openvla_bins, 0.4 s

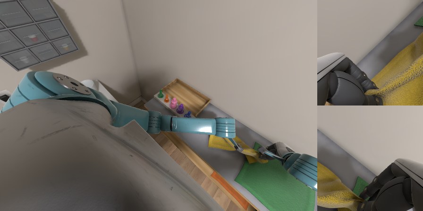R 461 217 464, 1 57 82, 79 -50 34, 3, tips 15 34 125, 22 52 126, 4 51 126. L 326 139 577, 2 57 82, -72 57 -38, 0, tips 15 -35 125, 20 -51 126, 4 -50 126. Base. Camera 583, 0 -58 -82

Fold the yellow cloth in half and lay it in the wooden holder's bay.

118 95 113 140 139 118 0 128 128 128 128 128 128 128 128 128 116 78 101 142 146 127 0 128 128 128 128 128 128 128 128 128 128 128 128
